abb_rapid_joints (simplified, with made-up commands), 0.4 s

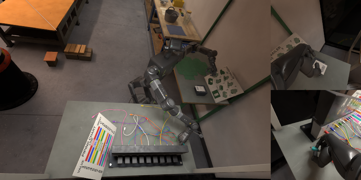R joints 82 17 -107 42 57 -81 143, 662 -309 886, 36 -5 -93, -17 -99 -1, 2, tips 18 34 106, 18 58 108, 7 45 63, -10 42 56, -22 41 51. L joints 109 95 -82 122 93 -72 46, 374 368 1163, 7 -35 -93, -99 -17 0, 14, tips 17 -27 106, 17 -68 108, 6 -44 74, -10 -41 66, -21 -39 60. Torso joints 338. Base. Camera 426 -941 2057, -34 47 -81, 66 74 15
T_ROB_R: MoveAbsJ [81.6,16.8,-106.5,42.3,57.1,-81.5,142.9], v10, fine, tool0;
T_ROB_R: g_MoveTo 2.3;
T_ROB_R: Set_thumb [18.2,34.1,105.7];
T_ROB_R: Set_index [18.4,57.6,107.5];
T_ROB_R: Set_middle [6.5,45.3,62.7];
T_ROB_R: Set_ring [-10.4,42.0,56.2];
T_ROB_R: Set_little [-21.8,41.1,51.0];
T_ROB_L: MoveAbsJ [109.0,95.1,-82.0,122.0,93.4,-71.8,45.9], v10, fine, tool0;
T_ROB_L: g_MoveTo 14.0;
T_ROB_L: Set_thumb [17.5,-26.6,106.0];
T_ROB_L: Set_index [17.4,-67.6,107.8];
T_ROB_L: Set_middle [6.0,-43.7,74.0];
T_ROB_L: Set_ring [-9.9,-40.6,65.7];
T_ROB_L: Set_little [-21.0,-39.3,59.5];
Set_torso [338.0];
Set_base [0.0,0.0,0.0];

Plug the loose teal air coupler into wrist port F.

T_ROB_R: MoveAbsJ [87.6,30.7,-101.7,61.7,60.0,-90.3,149.4], v200, fine, tool0;
T_ROB_R: g_MoveTo 0.0;
T_ROB_R: Set_thumb [18.2,39.1,102.7];
T_ROB_R: Set_index [20.4,50.6,103.5];
T_ROB_R: Set_middle [6.6,45.4,62.7];
T_ROB_R: Set_ring [-10.6,42.2,56.1];
T_ROB_R: Set_little [-21.8,42.1,51.0];
T_ROB_L: MoveAbsJ [109.0,95.1,-81.9,122.1,93.4,-71.9,46.0], v10, fine, tool0;
T_ROB_L: g_MoveTo 14.5;
T_ROB_L: Set_thumb [17.3,-26.3,105.8];
T_ROB_L: Set_index [17.2,-68.1,107.8];
T_ROB_L: Set_middle [5.8,-43.9,73.5];
T_ROB_L: Set_ring [-10.0,-40.5,64.9];
T_ROB_L: Set_little [-21.4,-39.3,58.9];
Set_base [0.0,-0.1,0.0];
